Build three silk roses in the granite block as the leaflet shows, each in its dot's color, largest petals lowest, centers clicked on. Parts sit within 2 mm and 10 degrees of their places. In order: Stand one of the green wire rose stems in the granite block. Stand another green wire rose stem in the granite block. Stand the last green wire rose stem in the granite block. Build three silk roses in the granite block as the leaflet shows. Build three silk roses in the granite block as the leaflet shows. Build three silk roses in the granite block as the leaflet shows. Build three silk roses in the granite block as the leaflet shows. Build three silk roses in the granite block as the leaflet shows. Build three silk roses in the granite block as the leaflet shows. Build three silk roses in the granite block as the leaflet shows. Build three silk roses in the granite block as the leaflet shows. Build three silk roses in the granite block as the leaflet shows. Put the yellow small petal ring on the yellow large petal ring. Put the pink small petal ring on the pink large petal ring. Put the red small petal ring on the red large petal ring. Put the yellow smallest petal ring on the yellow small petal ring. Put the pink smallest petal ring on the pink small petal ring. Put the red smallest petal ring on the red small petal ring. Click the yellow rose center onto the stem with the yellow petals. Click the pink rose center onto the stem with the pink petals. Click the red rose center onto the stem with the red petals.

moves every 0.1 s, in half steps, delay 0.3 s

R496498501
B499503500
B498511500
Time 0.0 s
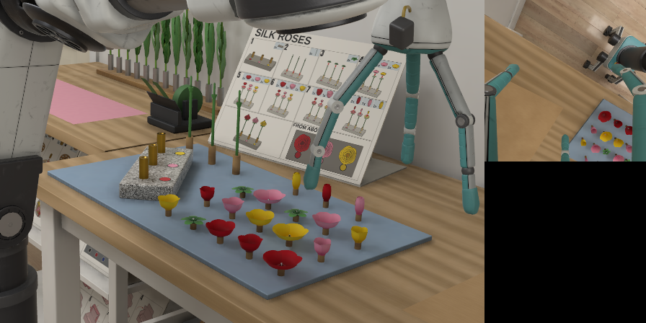C517 R545566455500600500434500575175t500404700i583548700m417548700e508502375

B496522500
B493533500
B491543500
B489551500
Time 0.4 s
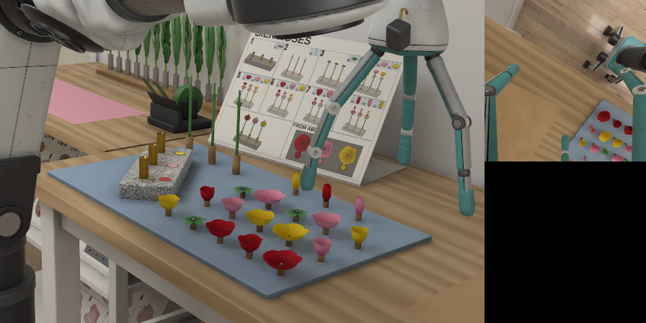C517 R544567456500600500434499575175t500404700i583548700m417548700e507502376

B488556500
B487560500
B487563499
B487563499
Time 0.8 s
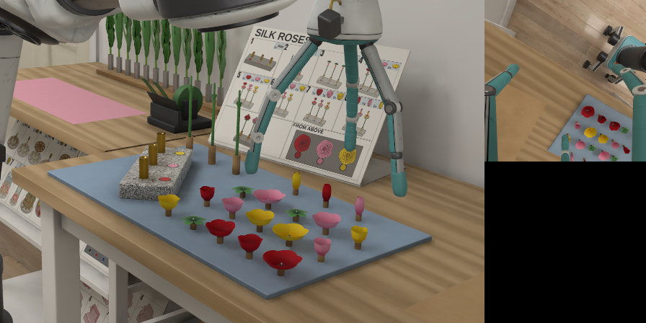C517 R526567469500600500434500575175t500404700i583548700m417548700e493502388

B487562500
R501498497 B487559500
B489555500
B490548500
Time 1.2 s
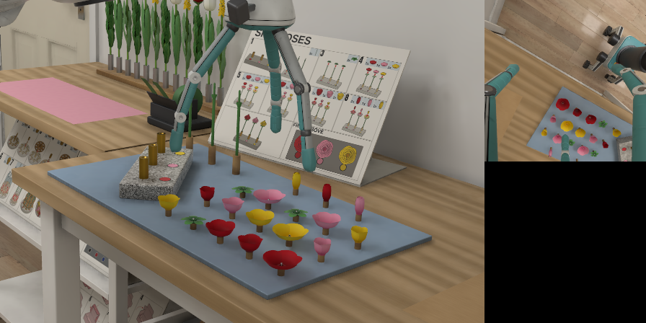C517 R503566487500600500434500575175t500404700i583548700m417548700e471502404

B492540500
B493530500
B496520500
B498509500
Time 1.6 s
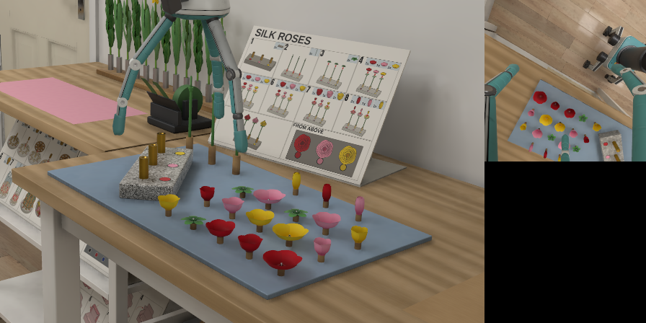C517 R485566501500600500434500575175t500404700i583548700m417548700e450501419

hold
hold
hold
hold
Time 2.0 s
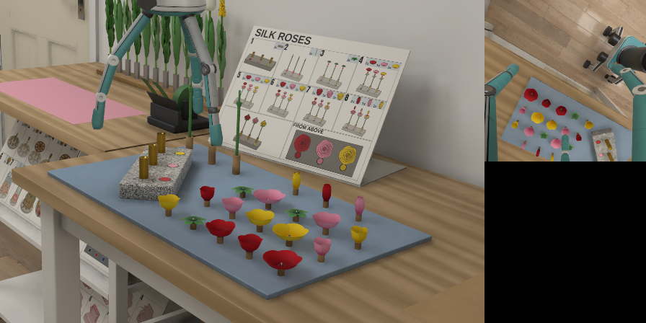C517 R479566505500600500434500575175t500404700i583548700m417548700e442501424

hold
hold
hold
hold
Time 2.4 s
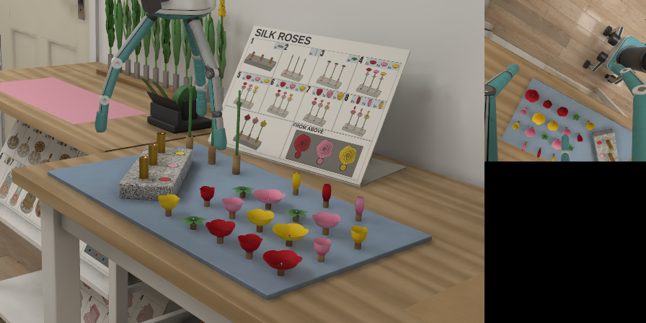C517 R480567504500600500434500575175t500404700i583548700m417548700e442501424

hold
R500498519t500501500i499499500m501499500
R504498539t500507500i494497500m506497500
R509498570500498500500t500512500i490494500m510494500
R515498596t500511500i490495500m510495500
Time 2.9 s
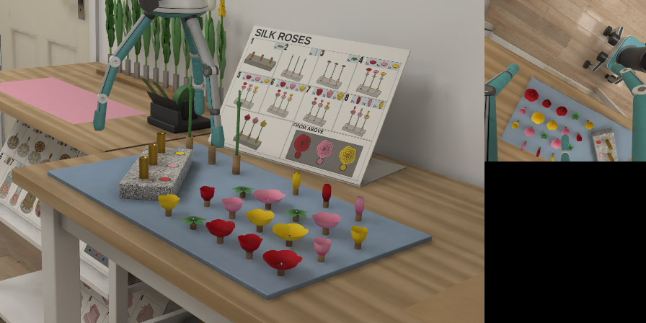C517 R479566505500600500434500575175t500404700i583548700m417548700e442502425

R519502616500498500500t500511500i491495500m509495500
R521506628500498500500t500511500i491495500m509495500
R519506630t500511500i491494500m509494500e608598632
R518506633499496498500t500511500i491494500m509494500e589566634
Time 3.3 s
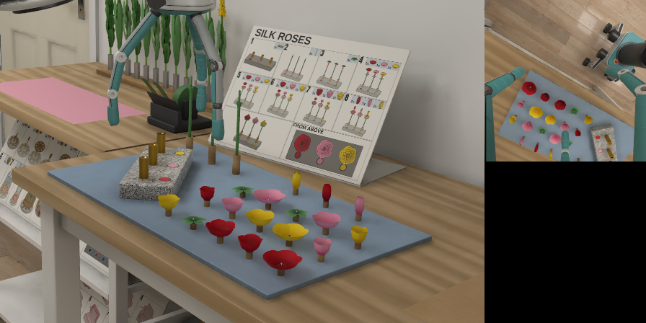C517 R481566514500600500434500575156t500416700i573542700m427542700e454509432

R517504631499496498500t500511500i491494500m509494500e573528626
R517504631499496498500t500511500i490495500m510495500e559502616
R517506631501496497500t500511500i490495500m510495500e549480604
R519506630501496497500t500511500i490495500m510495500e541466600
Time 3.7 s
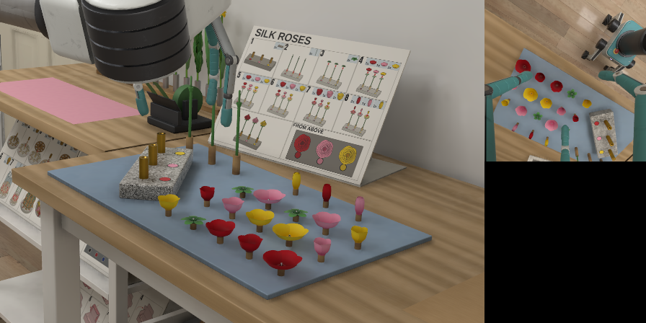C517 R485568536499600500433499574128t500430700i561535700m439535700e475527455

R521506630501496497500t500511500i490494500m510494500e535460598
R521506630t500512500i490494500m510494500e528470604
R519506628502496499500t500512500i490494500m510494500e522482611
R519508628t500512500i490494500m510494500e516478612
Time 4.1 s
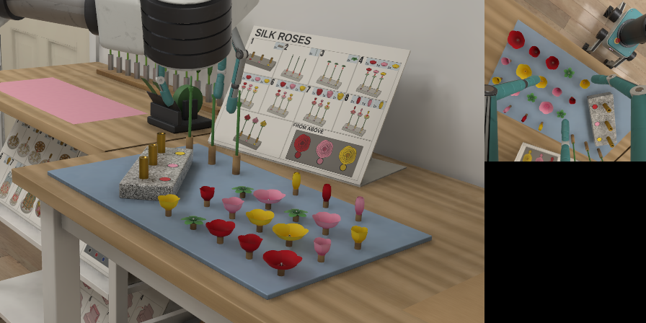C517 R489570559499600499431500572099t500445700i549528700m451528700e485526476

R519508630501496497500t500512500i490494500m510494500e510482614
R519506628501496497500t500512500i489494500m511494500e504484614
R519506628t500513500i489494500m511494500
R519508628501496497500t500506500i489494500m511494500
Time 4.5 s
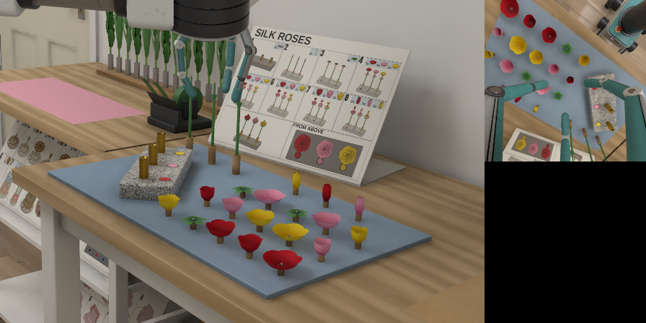C517 R493571581499600499430500571069t500461700i536521700m464521700e489521496

R519508630t500506500i495497500m505497500
R519508628i495497500m505497500
R517508624501498497500t500511497i489493496m512493496
R516510614t500501500i498499500m502499500
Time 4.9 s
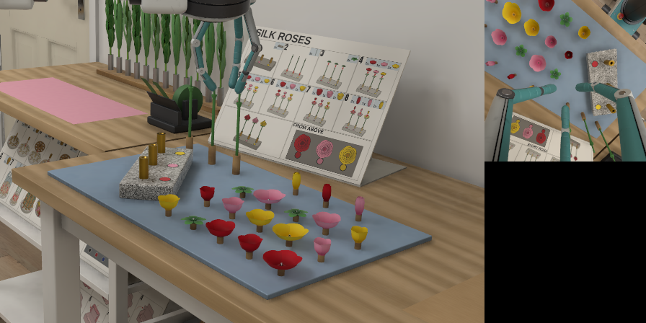C517 R497573603499600499428500570038t500476700i522513700m478513700e489518517

R512510593
R508508567
R503504537
hold
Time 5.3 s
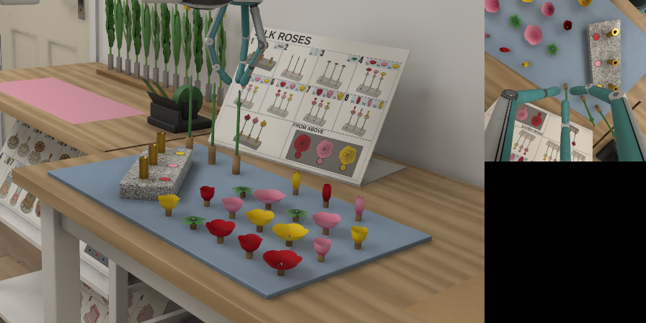C517 R500574622499600499427500569019t500484698i514508698m487508698e484517539

hold
R497498499502498499500
hold
hold
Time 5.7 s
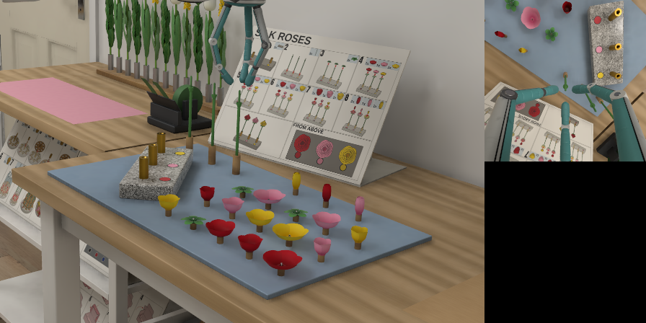C517 R502576633500600499427501568028t500480700i518510700m482510700e480516548

hold
hold
hold
R494496502
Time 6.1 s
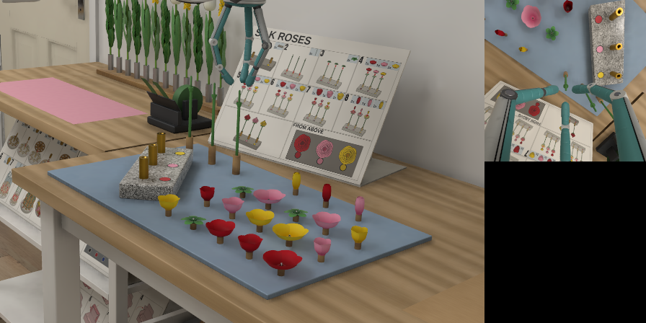C517 R502576633500600500426500568028t500480700i518510700m482510700e480516547

R492494502
hold
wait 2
R497512497
R499528496
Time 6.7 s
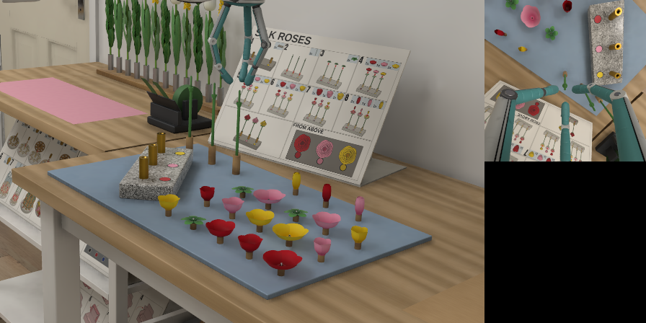C517 R502576633500600500427500568028t500480700i518510700m482510700e480516548

R498548494
R499562496
R497570497
R497570499
R496560499
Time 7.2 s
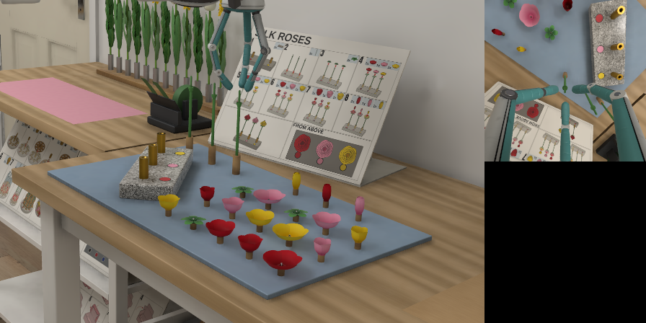C517 R502580633500600500426500568028t500480700i518510700m482510700e481518547

R496546501
R496526499
hold
hold
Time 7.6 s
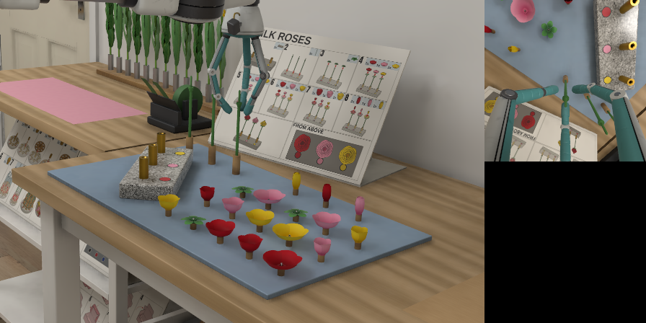C517 R502592633500600500427500568028t500480700i518510700m482510700e481524546

Rt500504500i497498500m503498500
R498498501t500506500i495497500m505497500
Rt500506500
Rt500506500i495497500m505497500
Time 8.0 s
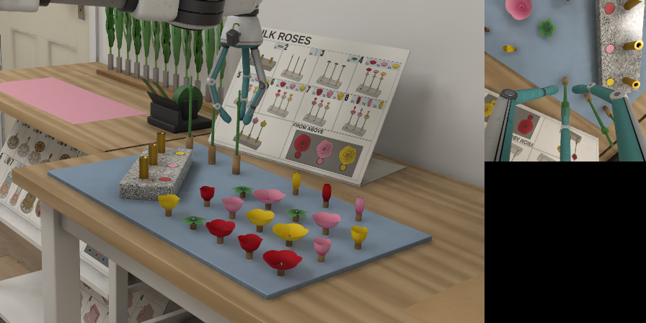C517 R502596633500600500427500568028t500480700i518510700m482510700e481526546

Rt500506500i495497500m505497500
Rt500506500i495497500m505497500
Rt500506500i495497500m505497500
Rt500506500i495497500m505497500
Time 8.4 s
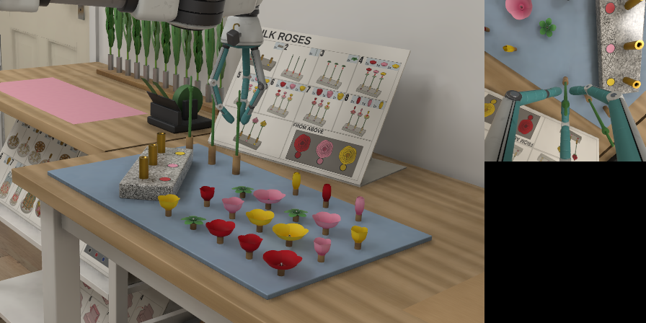C517 R502596633500600500427500568015t500487700i512507700m488507700e481526546

Rt500502499i498499499m502499499
Rt500505497i493496496m507496496
Rt500507496i490494495m510494495
hold
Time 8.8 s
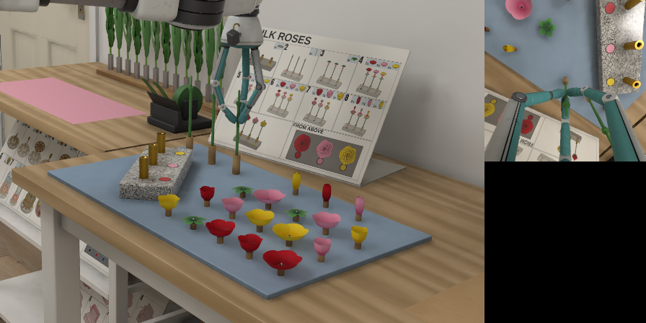C517 R502596633500600500427500568003t500494700i508505700m492505700e481526546

Rt500506498
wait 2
R496488499
R496474499
R496450499
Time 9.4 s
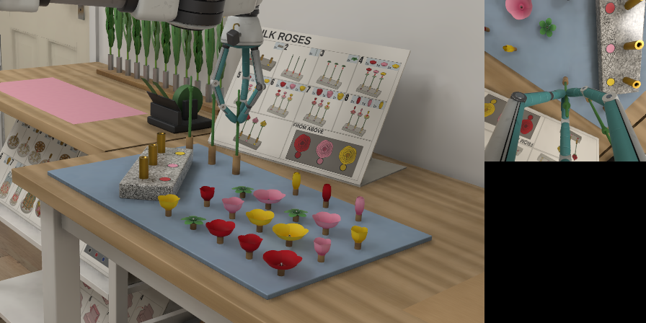C517 R502596633500600500427500568001t500494699i507504699m493504699e481526546

R496430499
R484416490
R466412477
R439422458
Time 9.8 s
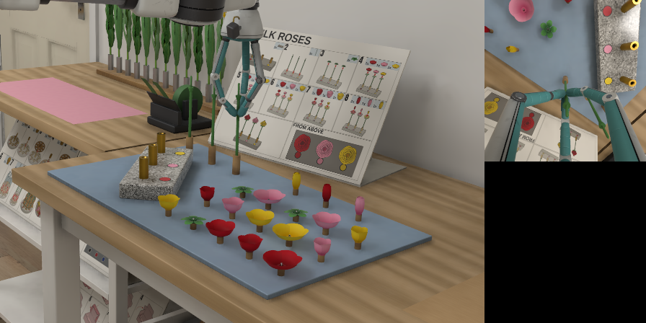C517 R502591633500600500426500568001t500494699i507504699m493504699e481525546

R417436440
R400456426
R394470420
R389482419
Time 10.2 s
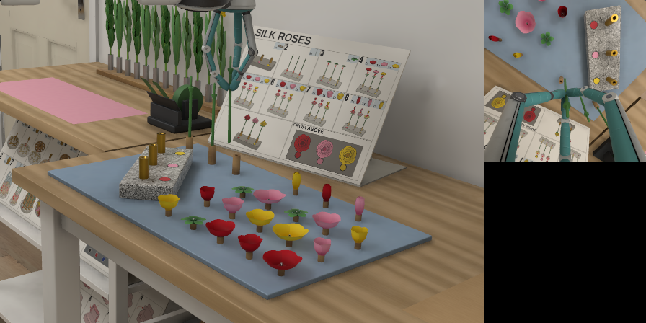C517 R496577628500600500427500568001t500494699i507504699m493504699e483519542

R389490419e515488435
R392498422e513486440
R398504427e509490449
R415510441i490496496m510496496
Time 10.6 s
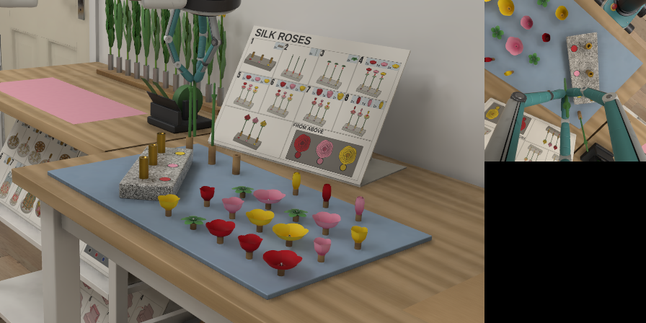C517 R478572615501600501426500568001t500494699i507504699m493504699e487518530

R439508458
R463506476
hold
hold
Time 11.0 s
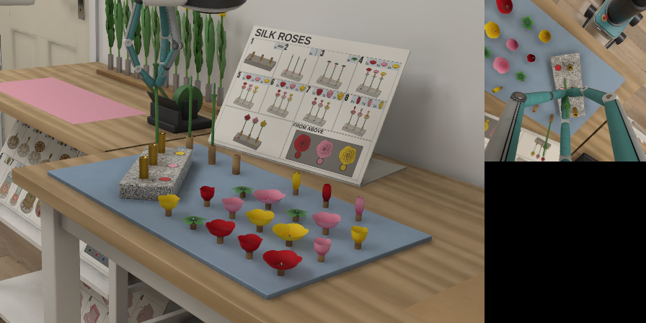C517 R462573603501600501426500568001t500495699i507504699m493504699e489516521

hold
hold
R493504492
R491510484
R492520481
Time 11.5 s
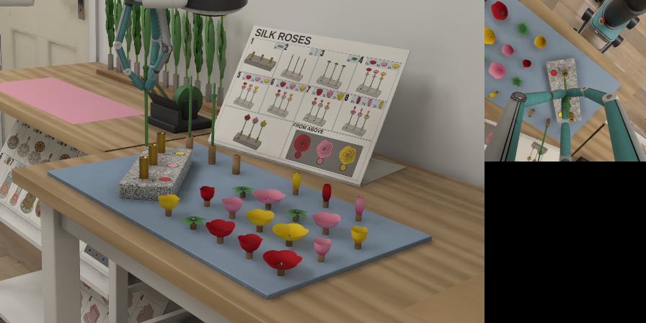C517 R459574601500600500427500568001t500495699i507504699m493504699e489517519

R494530487
R498538492
R499542498
R499542498
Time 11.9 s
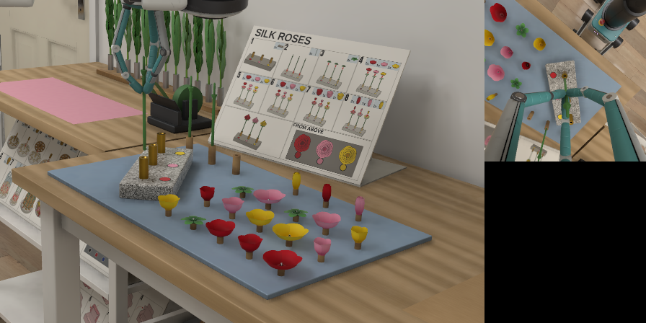C517 R459576599500600500426500568001t500495699i507504699m493504699e489518518

R499538498
R499532498
R497524499
R497514499
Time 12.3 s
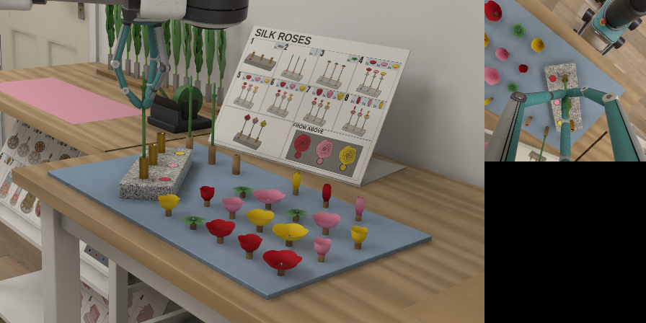C517 R459583598500600500427500568001t500495699i507504699m493504699e489522516

hold
hold
hold
Rt500504499i493496497m508497497
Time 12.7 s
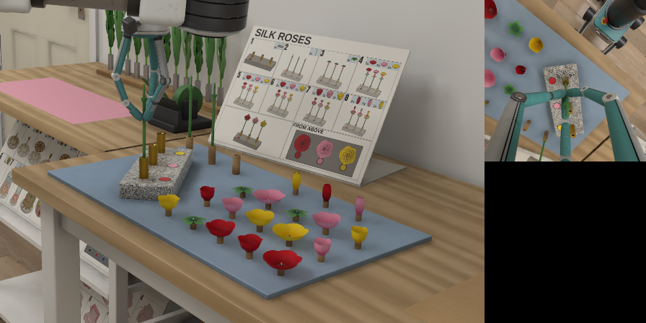C517 R459588598500600500427500568001t500495699i507504699m493504699e489524515

Rt500501500i498499499m503499499
Rt500499500i501500500m499500500
Rt500499500i501501500m499501500
Rt500498500i501501500m498501500
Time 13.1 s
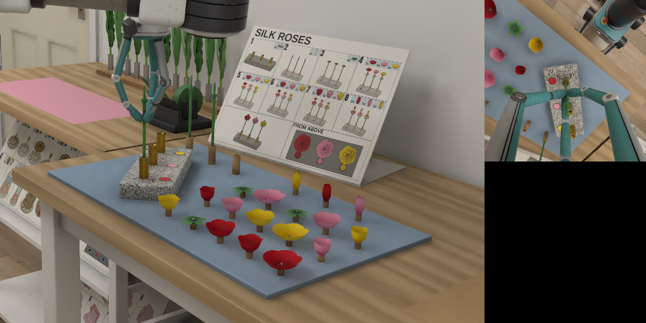C517 R459588598500600500427500568002t500494699i507504699m493504699e489524515

Rt500498500i502501500m498501500
Rt500494500i504503500m495503500
Rt500488500i509505500m491505500
Ri507504500m493504500
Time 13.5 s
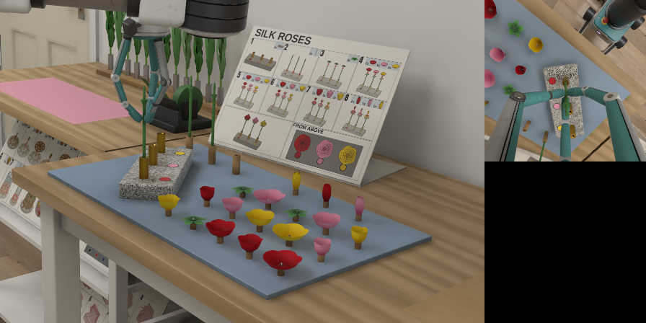C517 R459588598500600500427500568006t500492699i509505700m491506699e489524515

hold
hold
hold
hold
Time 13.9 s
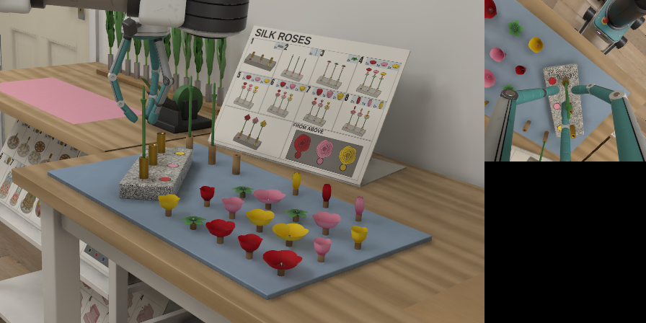C517 R459588598500600500427500568027t500480699i517510700m483510700e489524515

hold
R496480501
R496460501
R496430501
R499408503
R504400511
R510406526e497438518
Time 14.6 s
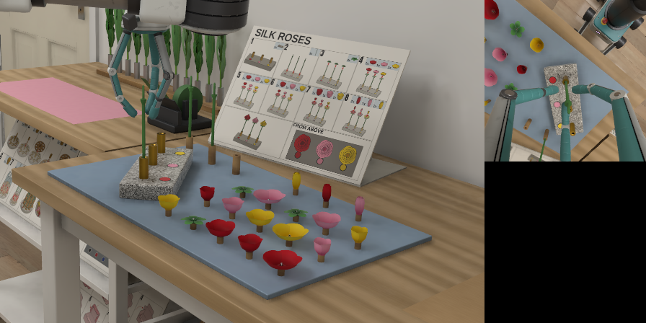C517 R459584598500600500427500568027t500480699i517510700m483510700e489523515

R527422554500498500500e492434536
R544440581e487444559
R554466601500496500500
R561488609
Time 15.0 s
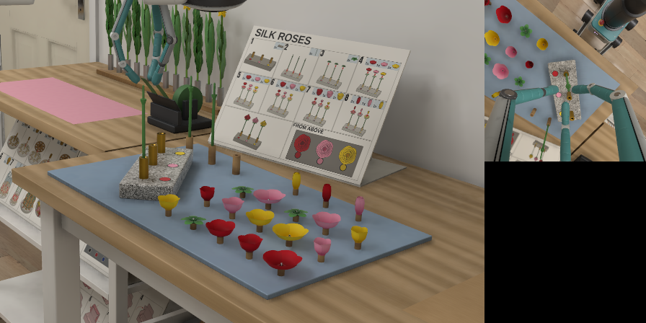C517 R461569600500600500426500568028t500480699i517510700m483510700e489516518

R561508611501496497500
R563520608501496497500
R562532606501496497500
R562540604
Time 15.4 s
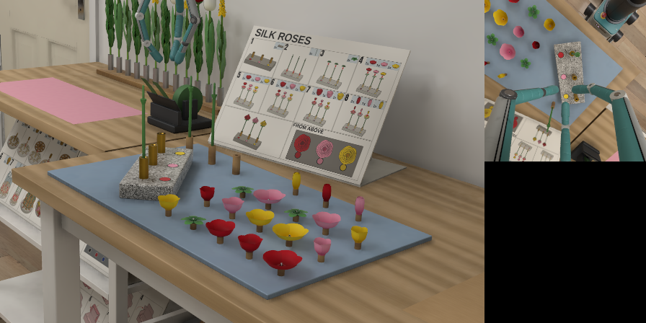C517 R470563617499600499425500566028t500480699i517510700m483510700e486508530

R558546599501498497500
R551546591
R539542572
R528532550
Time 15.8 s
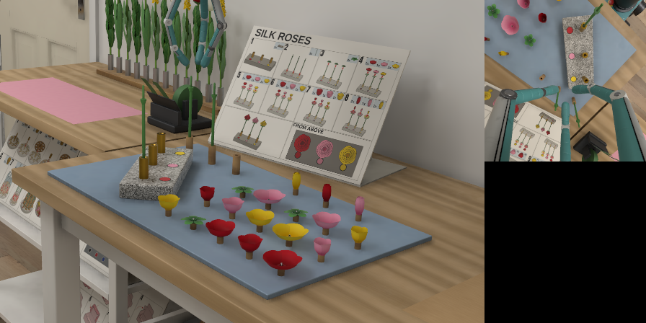C517 R481569635499600499424500565028t500480699i517510700m483510700e480509546

R515520527
hold
hold
hold
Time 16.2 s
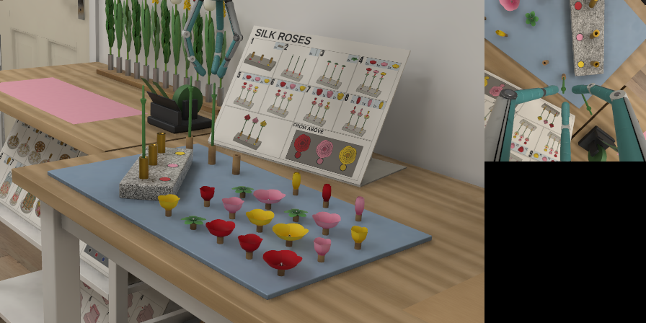C517 R488576647499600499424500564028t500480699i517510700m483510700e473512559

hold
R498512501
R498526501
R497546499
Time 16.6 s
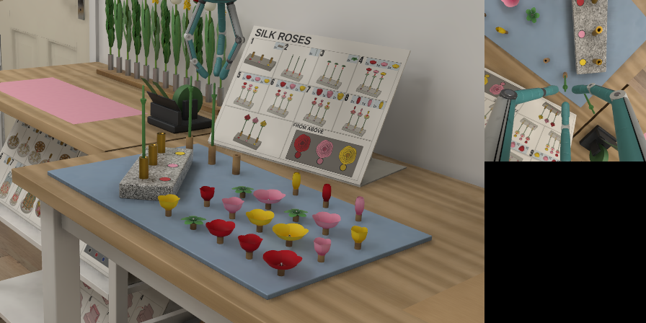C517 R489576648500600500424500564028t500480699i517510700m483510700e472512561

R497558499
R496568499
R496568501
R497558499
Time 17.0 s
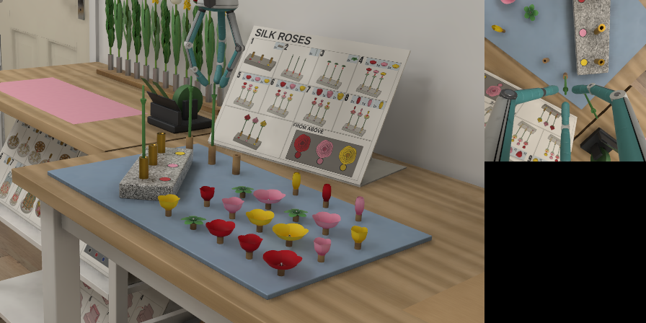C517 R489582648500600500424500564028t500480699i517510700m483510700e473514560

R497544499
R497526499
hold
hold
